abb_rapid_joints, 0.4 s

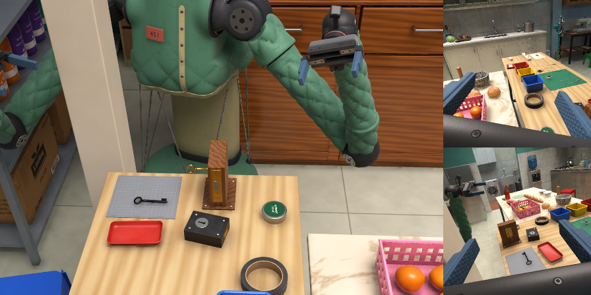R joints 52 21 -9 107 -75 79 -26, 739 -102 320, 2 100 -8, 100 -1 4, 110. L joints 15 46 44 141 -126 82 -4, 529 564 315, 100 5 -7, 2 -95 -32, 110. Torso joints 449. Camera 1602 700 991, -72 -27 -64, -32 95 -3
T_ROB_R: MoveAbsJ [51.9,20.5,-9.5,107.5,-75.4,79.0,-26.4], vmax, fine, tool0;
T_ROB_R: g_MoveTo 110.0;
T_ROB_L: MoveAbsJ [15.0,45.5,44.4,141.4,-125.9,82.2,-3.8], vmax, fine, tool0;
T_ROB_L: g_MoveTo 110.0;
Set_torso [449.4];

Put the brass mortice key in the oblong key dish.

T_ROB_R: MoveAbsJ [51.9,20.6,-9.4,107.5,-75.4,79.0,-26.3], vmax, fine, tool0;
T_ROB_L: MoveAbsJ [14.8,47.2,42.2,141.6,-125.9,82.9,-4.1], vmax, fine, tool0;
T_ROB_L: g_MoveTo 105.0;
